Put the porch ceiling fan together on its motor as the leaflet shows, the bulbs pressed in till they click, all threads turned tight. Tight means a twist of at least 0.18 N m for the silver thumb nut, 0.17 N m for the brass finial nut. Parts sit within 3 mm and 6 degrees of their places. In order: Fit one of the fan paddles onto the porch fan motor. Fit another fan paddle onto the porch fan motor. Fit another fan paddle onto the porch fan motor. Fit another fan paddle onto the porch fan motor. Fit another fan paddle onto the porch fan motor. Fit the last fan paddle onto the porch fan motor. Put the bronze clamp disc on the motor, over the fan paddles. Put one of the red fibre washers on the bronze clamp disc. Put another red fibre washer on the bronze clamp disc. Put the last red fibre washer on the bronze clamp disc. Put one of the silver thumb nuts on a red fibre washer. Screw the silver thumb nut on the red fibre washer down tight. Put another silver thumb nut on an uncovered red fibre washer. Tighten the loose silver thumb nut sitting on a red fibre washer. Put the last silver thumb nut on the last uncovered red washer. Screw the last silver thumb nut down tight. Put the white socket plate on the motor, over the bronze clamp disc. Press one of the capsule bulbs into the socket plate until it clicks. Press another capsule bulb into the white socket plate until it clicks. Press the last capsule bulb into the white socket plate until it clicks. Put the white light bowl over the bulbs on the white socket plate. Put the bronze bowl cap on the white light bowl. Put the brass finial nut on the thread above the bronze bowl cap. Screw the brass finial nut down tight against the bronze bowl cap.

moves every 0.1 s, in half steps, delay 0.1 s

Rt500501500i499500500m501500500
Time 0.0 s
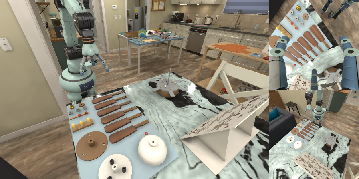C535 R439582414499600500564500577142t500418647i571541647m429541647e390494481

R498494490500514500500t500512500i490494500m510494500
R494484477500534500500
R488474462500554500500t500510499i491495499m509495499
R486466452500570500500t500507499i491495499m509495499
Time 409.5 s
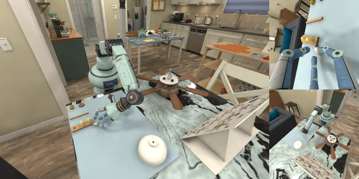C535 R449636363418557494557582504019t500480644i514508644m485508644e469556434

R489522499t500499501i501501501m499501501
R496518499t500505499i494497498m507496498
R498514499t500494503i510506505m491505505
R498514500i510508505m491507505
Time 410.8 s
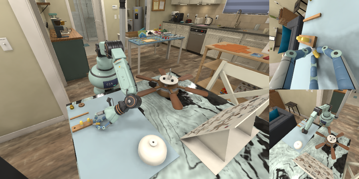C535 R447641362418557494557582504018t500483646i516507647m485507647e468559433

Rt500505497i492497496m508496496
Rt500508496i487494493m513494493
Rt500509496i485493492m515493492
Ri486495493
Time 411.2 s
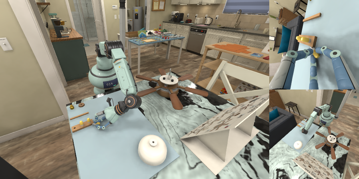C535 R446642362418557494557582504010t500489644i514505645m487505646e468559433

hold
Ri486496493
hold
R502494500
R502488500m515495492
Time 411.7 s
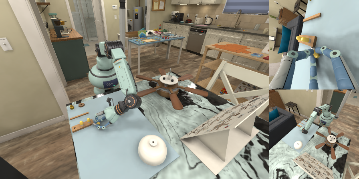C535 R446641362418557494557582504009t500490644i513505645m487505646e468559433

R504486499
R504488501
hold
R500498500
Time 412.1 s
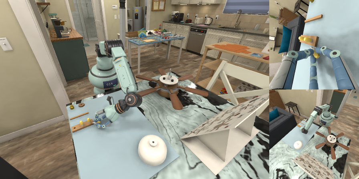C535 R447639362418557494557582504009t500490644i514505645m487505645e469557433

hold
hold
R500488500501500489500i486497493
R498472500502500477500
R496458499502500467500m515496492
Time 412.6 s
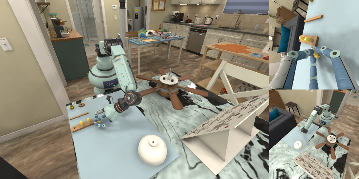C535 R447637362422562494562579505009t500490644i513505645m487505645e468555434

R493454498502500460500
R489458497504500458500t500504498
R482466494504500458500
R471474493506500457500
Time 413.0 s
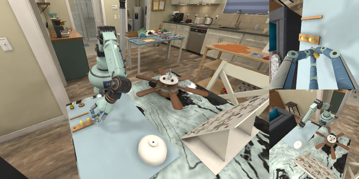C535 R446629362443582496582557506009t500491643i513505645m487505645e460540438

R463482491506500457500
R456488491503500456500i485497492
R454492489503500456500
R451494488504500458500
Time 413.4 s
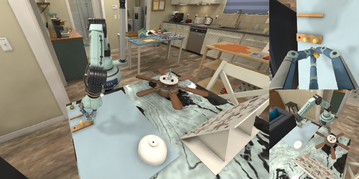C535 R439626360472596499596528507009t500491643i513505645m487505645e447531440

R451494488504500458500
R452496490503502456500
R452496490503500456500
R449496488503500456500m516496492
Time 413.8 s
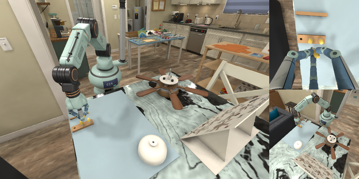C535 R429625358505600501600495507009t500491643i513505645m487505645e434530438

R452496490506500457500
R452498490506500457500i485497493
R454500489504500458500
R458510490502500460500
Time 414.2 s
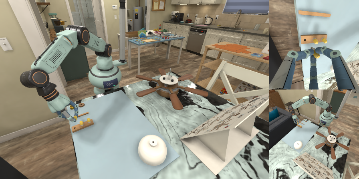C535 R420624355536593504593464506009t500491643i513505645m487505645e419539434

R463522493504500466500
R479530497503500481500m516497492
R494534500500500494500
R500530502
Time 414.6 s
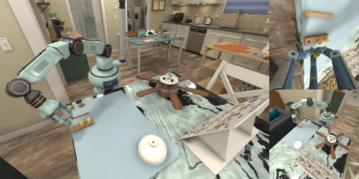C535 R414628354554584506584446505009t500491643i513505645m487505645e407553430

R500524502
R500512500
hold
hold
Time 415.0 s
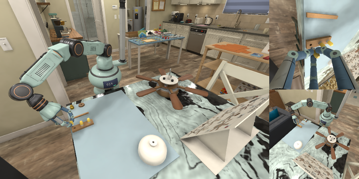C535 R414632354554584506584446506009t500491643i513505645m487505645e407555429

R502504500
R502508501
R502510501
R502510501i485498492
R503510503
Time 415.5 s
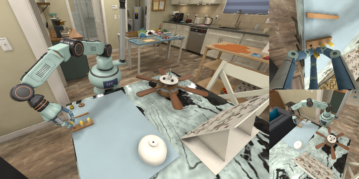C535 R414633354554584506584446506009t500491643i513505645m487505645e407555429

R502508501
R502508500t500503498
R500508500
R500506500
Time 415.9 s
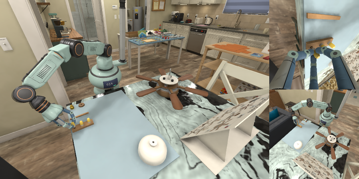C535 R415635355554584506584446506009t500491643i513506645m487505645e408556429

R500506500
hold
Ri484497493
Rm516497492
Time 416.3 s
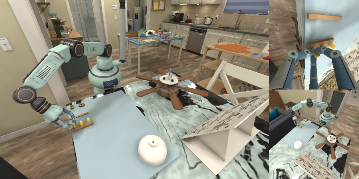C535 R415637355554584506584446506009t500491643i513506645m487505645e407556429

hold
Rt500502499
R500506500i484497492
R500510500
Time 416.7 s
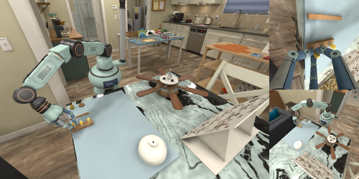C535 R415637355554584506584446506009t500491643i514506645m487505645e407556429

R500508500
Rm517497491
hold
hold
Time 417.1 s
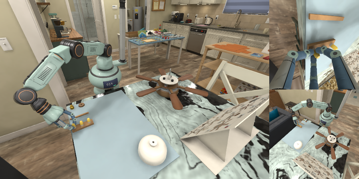C535 R415638355554584506584446506009t500491643i514506645m487505645e407557429

Rt500501499i491499496m509498496
Rt500499500i499500500m500499500
Rt500498500i502501500m498501500
Rt500496500i503502500m497502500
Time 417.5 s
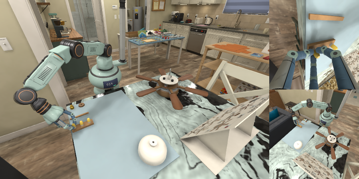C535 R415638355554584506584446506011t500490643i514506646m486505646e407557429

Rt500493501i505504500m496504500
Rt500491502i505505500m495505500
Rt500492503i503503501m497504501
Ri501502501
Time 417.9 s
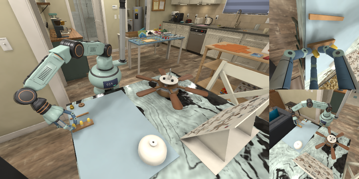C535 R415638355554584506584446506024t500482644i519510646m482509646e407557429

Rt500495503
R500500500t500495502
R500498500t500494502
R500498500t500494502
